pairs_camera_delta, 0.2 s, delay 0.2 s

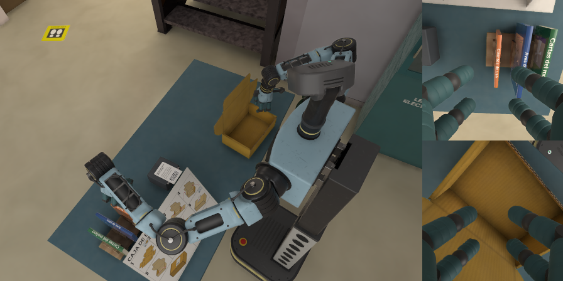R 242 -168 1452, -5 49 87, 16 87 -47, 28, tips 19 -22 131, 19 22 131, -19 22 131, -19 -21 131. L -329 198 1084, 4 54 84, -44 76 -47, 34, tips 18 25 131, 19 -25 131, -19 -25 131, -19 25 131. Base. Camera 2121, -4 -54 -84

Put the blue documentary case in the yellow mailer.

R: position x=+1 y=+0 z=+0 rotation rx=-0.1 ry=-0.1 rz=+0.0 grip=+1 thumb thumb_x=+0 thumb_y=+0 thumb_z=-1 index index_x=+0 index_y=+0 index_z=+0 middle middle_x=+0 middle_y=+0 middle_z=+0 ring ring_x=+0 ring_y=+0 ring_z=+0 | L: position x=+1 y=+0 z=-1 rotation rx=-0.1 ry=-0.1 rz=+0.1 grip=-1 thumb thumb_x=+0 thumb_y=-1 thumb_z=+0 index index_x=+0 index_y=+0 index_z=+0 middle middle_x=+0 middle_y=+0 middle_z=+0 ring ring_x=+0 ring_y=-1 ring_z=+0 | base forward=+10 left=+79 turn_left=-1.5
